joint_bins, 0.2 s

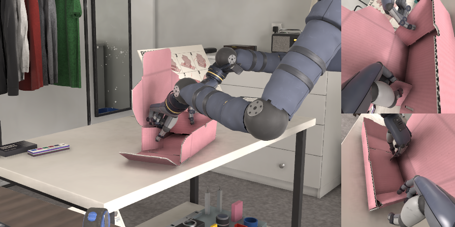R joints 41 32 -57 100 49 -62 4, 516 -63 61, -1 -2 -100, 65 76 -3, 29, tips 15 17 125, 16 81 126, 6 42 71, -10 40 64, -21 39 58. L joints 24 32 -39 97 36 -44 -22, 580 134 39, 40 6 -91, -57 80 -20, 0, tips 15 -44 121, 16 -55 124, 6 -46 63, -10 -43 56, -22 -42 51. Torso joints 719. Base. Camera -45 1423 413, 40 -89 -21, -91 -41 0

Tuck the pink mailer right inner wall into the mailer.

132 129 126 122 146 132 101 99 127 127 128 127 131 128 128 129 129 128 128 129 128 128 128 128 128 128 128 128 128 128 0 128 128 128 128 128 128 128 128 128 128 128 128 128 128 128 128 128 128 128
